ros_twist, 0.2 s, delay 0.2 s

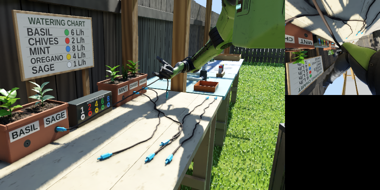R 316 -608 210, 91 13 40, 17 76 -63, 66, tips 15 -12 123, 15 94 126, 6 43 75, -10 40 66. Base. Camera 308 523 370, 7 -96 -26, -100 -7 0

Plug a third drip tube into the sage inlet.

twist: {linear: {x: 0.000, y: 0.000, z: 0.000}, angular: {x: 0.00, y: 0.00, z: 0.00}}
gripper: {position: 0.066}
thumb: {thumb_x: 0.000, thumb_y: 0.000, thumb_z: 0.000}
index: {index_x: 0.000, index_y: 0.000, index_z: 0.000}
middle: {middle_x: 0.000, middle_y: 0.000, middle_z: 0.000}
ring: {ring_x: 0.000, ring_y: 0.000, ring_z: 0.000}
cmd_vel: {linear: {x: 0.000, y: 0.000}, angular: {z: 0.00}}
